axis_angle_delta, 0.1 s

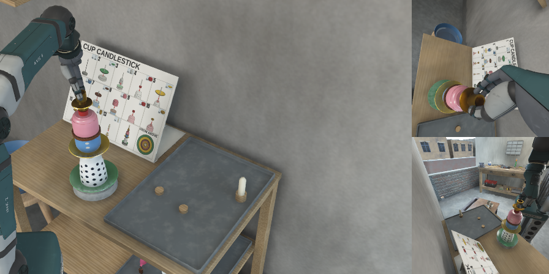R 195 471 355, 21 -30 -93, -13 93 -34, 25, tips 15 27 124, 24 66 125, 6 68 125. Base. Camera 422 -650 1121, 8 76 -64, 100 -9 3

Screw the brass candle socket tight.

position: 0.2 0.0 0.0; rotation: 0.02 0.31 -0.95 29.4; gripper: 1.0; thumb: 0.1 1.1 -0.2; index: -0.1 -0.4 0.0; middle: 0.0 -0.5 -0.1
base: 0.0 0.0 0.0
